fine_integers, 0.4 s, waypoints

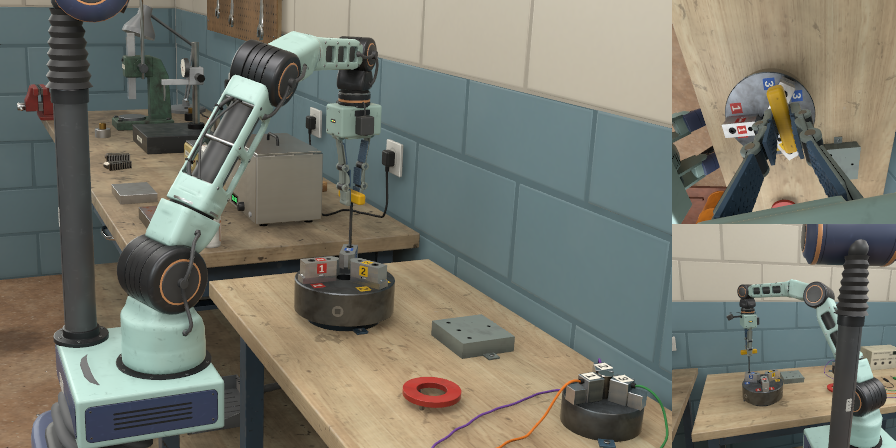R 484 317 239, 0 0 -100, 99 16 0, 16. Base. Camera -259 -1382 690, 37 89 -27, 93 -38 3
48397,31701,23854,20315,23878,-15,1642,0,0,0

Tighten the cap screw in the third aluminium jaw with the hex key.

48382,31691,23850,28533,13095,-92,4,-4,-1,0
